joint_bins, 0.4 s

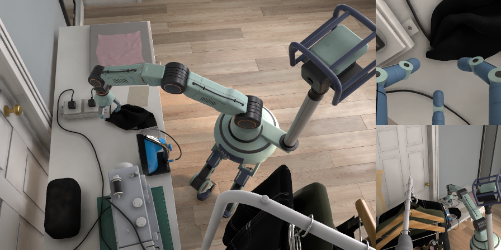R joints 64 49 57 11 69 -143, 268 -586 104, 0 0 -100, 26 97 0, 61, tips 0 -38 147, 34 20 146, -33 19 146. Torso joints 156. Camera 846 252 1479, -46 -29 -84, -59 81 4

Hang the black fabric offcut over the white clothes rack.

124 140 138 130 106 127 82 128 132 128 125 127 128 131 127 128 128
